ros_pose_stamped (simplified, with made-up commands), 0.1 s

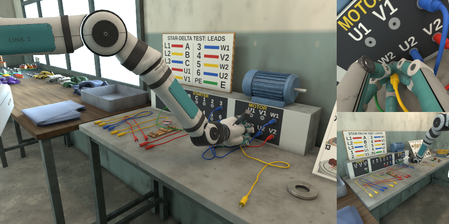R 919 -3 48, 93 29 -22, -21 -7 -98, 7, tips 0 -9 141, 10 -3 146, 10 10 143, -9 8 143, -9 -3 144. Camera 290 -667 403, 40 86 -31, 91 -42 -1
pose: {position: {x: 0.9188, y: -0.0032, z: 0.0476}, orientation: {x: -0.629, y: 0.461, z: -0.372, w: 0.503}}
gripper: {position: 0.0072}
thumb: {thumb_x: 0.0000, thumb_y: -0.0090, thumb_z: 0.1411}
index: {index_x: 0.0103, index_y: -0.0032, index_z: 0.1456}
middle: {middle_x: 0.0096, middle_y: 0.0097, middle_z: 0.1428}
ring: {ring_x: -0.0091, ring_y: 0.0078, ring_z: 0.1434}
little: {little_x: -0.0090, little_y: -0.0031, little_z: 0.1445}

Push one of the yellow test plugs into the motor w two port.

pose: {position: {x: 0.9239, y: -0.0021, z: 0.0472}, orientation: {x: -0.628, y: 0.461, z: -0.372, w: 0.504}}
gripper: {position: 0.0075}
thumb: {thumb_x: 0.0000, thumb_y: 0.0048, thumb_z: 0.1311}
index: {index_x: -0.0227, index_y: 0.0076, index_z: 0.1175}
middle: {middle_x: -0.0084, middle_y: -0.0111, middle_z: 0.1219}
ring: {ring_x: 0.0103, ring_y: -0.0137, ring_z: 0.1204}
little: {little_x: 0.0210, little_y: 0.0071, little_z: 0.1185}
